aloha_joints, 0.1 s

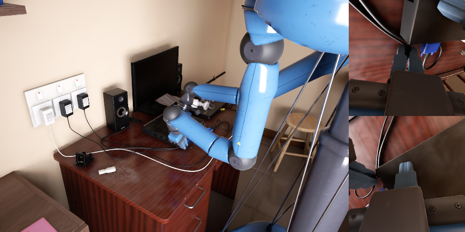R joints -42 42 46 24 -74 -64, 494 273 53, -9 45 -89, 98 20 0, 0. L joints 24 -7 110 27 -100 11, 411 253 24, 21 -39 -90, 44 -78 44, 8. Torso joints 636. Base. Camera -454 731 708, 79 -39 -48, -42 -90 3
[0.412, -0.116, 1.920, 0.463, -1.748, 0.194, 0.09, -0.731, 0.726, 0.795, 0.420, -1.289, -1.109, 0.00, 0.636, 0.000, 0.000, 0.000]

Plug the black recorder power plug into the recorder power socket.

[0.413, -0.096, 1.900, 0.462, -1.740, 0.193, 0.00, -0.732, 0.735, 0.758, 0.421, -1.270, -1.117, 0.00, 0.636, 0.000, 0.000, 0.000]
